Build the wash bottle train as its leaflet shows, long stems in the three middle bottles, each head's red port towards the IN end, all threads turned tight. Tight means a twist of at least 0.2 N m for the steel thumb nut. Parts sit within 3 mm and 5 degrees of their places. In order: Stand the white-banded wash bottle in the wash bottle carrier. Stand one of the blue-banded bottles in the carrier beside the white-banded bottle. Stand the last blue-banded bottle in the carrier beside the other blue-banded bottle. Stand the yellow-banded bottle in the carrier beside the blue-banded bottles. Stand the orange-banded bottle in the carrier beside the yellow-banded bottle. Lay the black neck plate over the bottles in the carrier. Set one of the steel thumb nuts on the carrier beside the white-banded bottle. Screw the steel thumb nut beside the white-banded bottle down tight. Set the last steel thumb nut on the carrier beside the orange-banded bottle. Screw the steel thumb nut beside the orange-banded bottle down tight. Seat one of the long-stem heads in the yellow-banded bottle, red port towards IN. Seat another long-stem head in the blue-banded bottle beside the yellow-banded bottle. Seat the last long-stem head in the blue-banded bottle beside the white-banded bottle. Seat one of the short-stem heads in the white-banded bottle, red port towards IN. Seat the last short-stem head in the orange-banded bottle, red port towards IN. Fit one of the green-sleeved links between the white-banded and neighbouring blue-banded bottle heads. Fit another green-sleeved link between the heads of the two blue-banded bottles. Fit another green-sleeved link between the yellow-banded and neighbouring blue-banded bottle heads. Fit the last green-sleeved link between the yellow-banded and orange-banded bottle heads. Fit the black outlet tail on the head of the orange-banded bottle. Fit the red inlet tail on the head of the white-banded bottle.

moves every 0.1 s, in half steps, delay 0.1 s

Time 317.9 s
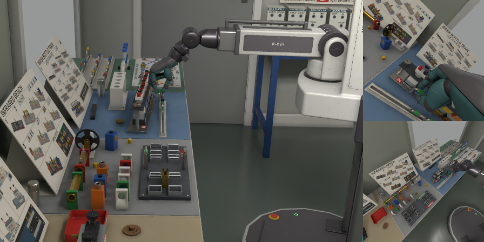C522 R483671759501600501400501502009t515536622i524561623m507560623r491530571l483531563e537623761

R429460577
R432466572502504499500
R449478554500504500500
R468488535
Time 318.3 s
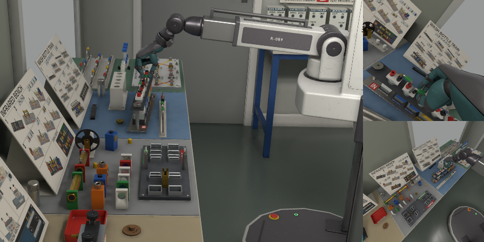C522 R469662774501600501400501505009t515536622i524561623m507560623r491530571l483531563e523615772

R486496516501502502500
hold
hold
R499502503498498501500
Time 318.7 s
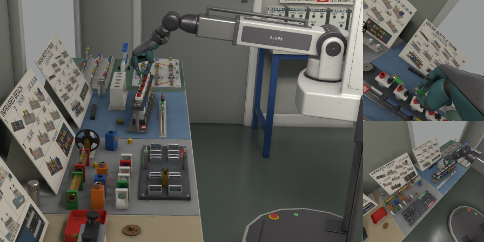C522 R467661776501600501400501506009t515536622i524561623m507560623r491530571l483531563e519614775

R500502504497496502500
R500502504495496503500
R502504503495496503500
R502510503494496502500
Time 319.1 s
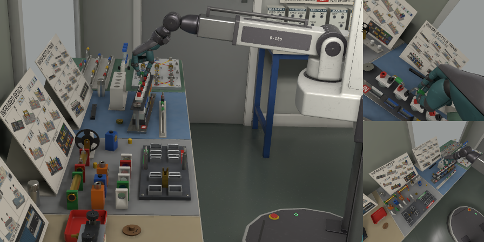C522 R467662777499600499400499504009t515536622i524561623m507560623r491530571l483531563e520614777

R501514502
hold
hold
R499500503
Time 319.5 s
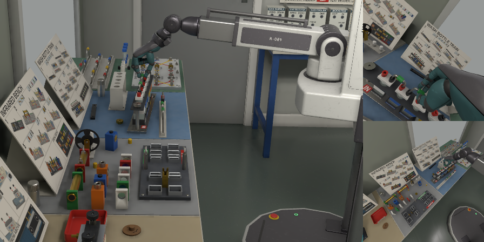C522 R467664777499600497400499502009t515536622i524561623m507560623r491530571l483531563e520616778

hold
R499502503
R499506503
R499510503
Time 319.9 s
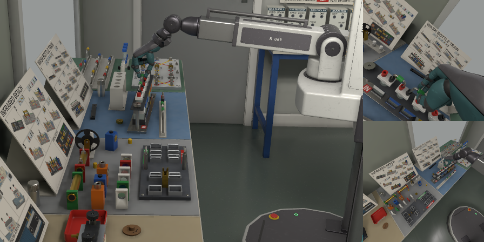C522 R467664777499600497400499502009t515536622i524561623m507560623r491530571l483531563e520617778

R498514501500498500500
R498514501
hold
R501502502
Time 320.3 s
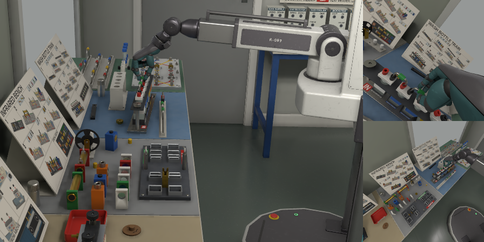C522 R467667777499600497400499502009t515536622i524561623m507560623r491530571l483531563e520619779

hold
hold
R499500503t500503499m499498500
R499498503t500501500i500499500m500499500r500500499
Rt500499500i500501500m500501500r500499500
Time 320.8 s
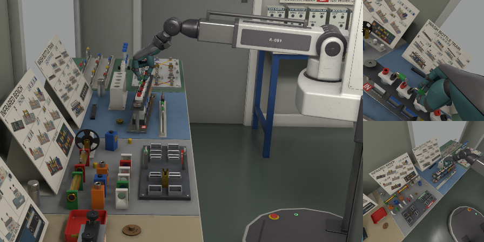C522 R467667777499600497400499502009t515536622i524561623m506560623r491530571l483531563e520619779

Rr499500500
Rt500499500i500501500r500500499
Rt500499500i500502500m500501500r500500499
Rt500497500i500504500m500503500
Rt500494500i500506500m500505500r500501502l500500502
